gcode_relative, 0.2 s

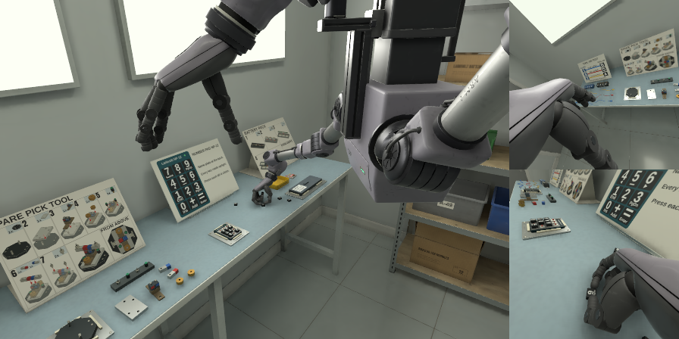R 339 -591 1, -11 46 -88, 99 11 -7, 4, tips 16 31 108, 22 58 109, 5 43 71, -11 41 63, -27 38 57. L 411 317 631, 0 0 -100, -100 0 0, 96, tips 15 12 123, 26 -105 124, 5 -106 125, -16 -106 122, -40 -102 103. Base. Camera 306 742 759, 5 -92 -39, -100 -4 -3

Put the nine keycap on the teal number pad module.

T1 G91 G1 X-0.1 Y-0.1 Z1.0 A0.0 B0.0 C0.0 S0.0
T1 M100 (thumb) -0.6 1.4 0.4
T1 M100 (middle) 0.0 0.1 -2.5
T1 M100 (ring) -0.1 0.0 -2.4
T1 M100 (little) 0.0 0.0 -1.5
